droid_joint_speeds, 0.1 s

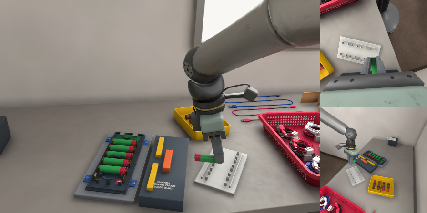R joints -4 46 -62 106 33 67 125, 363 -307 912, -25 8 -97, 30 95 0, 16. Torso joints 489. Camera 604 216 1301, -17 -89 -43, -98 17 3

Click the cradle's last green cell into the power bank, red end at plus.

[-0.02, -0.04, 0.12, -0.15, -0.19, -0.08, -0.45, 1.00, 0.000]
